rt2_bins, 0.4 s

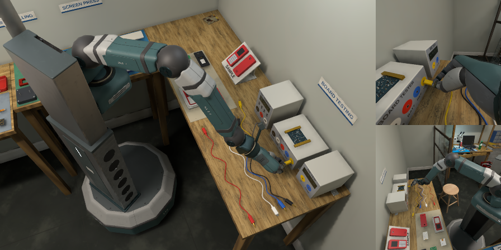R 255 -725 850, 63 -39 -67, -53 -85 0, 0, tips 14 43 124, 16 52 125, 7 44 69. Base. Camera -379 -777 1908, 44 35 -83, 60 -80 -2

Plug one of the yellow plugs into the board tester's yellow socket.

0 124 128 126 127 128 126 254 128 128 128 128 128 128 128 128 128 128 128 129
